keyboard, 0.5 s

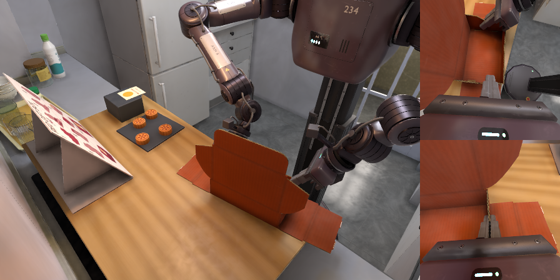R 29 595 557, -40 70 -59, -83 0 56, 2. L 222 528 472, -46 85 28, 56 3 83, 0. Camera 711, 0 64 77, 100 1 0

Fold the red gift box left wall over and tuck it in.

R> d1 x1 L> d41 f10 s38 i14 q27 l2 z40
